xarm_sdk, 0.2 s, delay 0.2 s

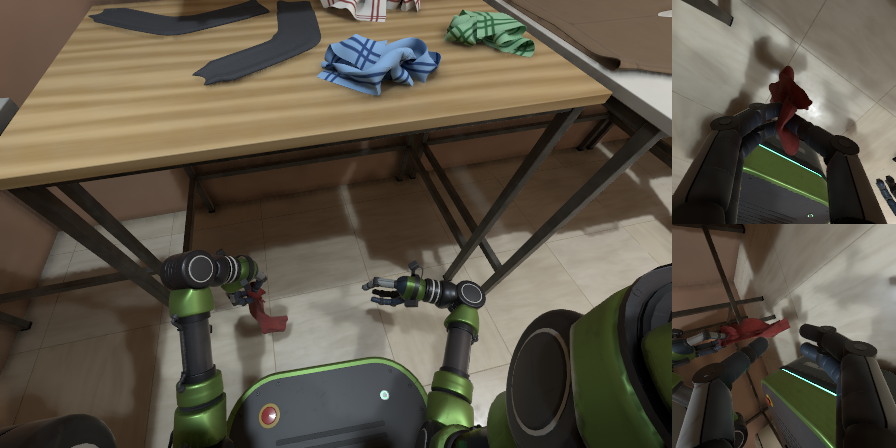R 396 -158 281, 30 76 -57, -21 -53 -82, 34, tips 0 -26 145, 12 25 147, -12 25 147. L 422 164 324, 0 0 -100, 51 -86 0, 0, tips 0 8 143, 12 -8 145, -12 -9 145. Base. Head -9 54. Camera 103 -11 1042, 57 -9 -81, -15 -99 0
right.set_servo_cartesian([396.3, -157.9, 281.4, -124.9, 0.0, -21.4])
right.set_gripper_position(229)
right.move_thumb(0.0, -25.9, 145.5)
right.move_index(11.5, 25.2, 146.7)
right.move_middle(-11.5, 25.2, 146.7)
left.set_servo_cartesian([422.4, 164.5, 323.6, 179.8, 0.2, 30.4])
left.set_gripper_position(0)
left.move_thumb(0.0, 8.2, 143.0)
left.move_index(11.5, -8.1, 145.0)
left.move_middle(-11.5, -8.5, 145.3)
base.move(0.0, 0.0, 0.0)
head.move(-8.7, 54.5)

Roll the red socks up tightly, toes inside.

right.set_servo_cartesian([396.3, -158.0, 281.4, -124.9, 0.0, -21.4])
right.set_gripper_position(230)
right.move_thumb(0.0, -26.1, 145.1)
right.move_index(11.5, 25.4, 146.6)
right.move_middle(-11.5, 24.9, 146.7)
left.move_thumb(0.0, -2.7, 138.0)
left.move_index(11.5, -0.7, 141.7)
left.move_middle(-11.5, 1.3, 141.2)
base.move(-16.0, 0.0, 0.0)
head.move(-8.7, 54.4)
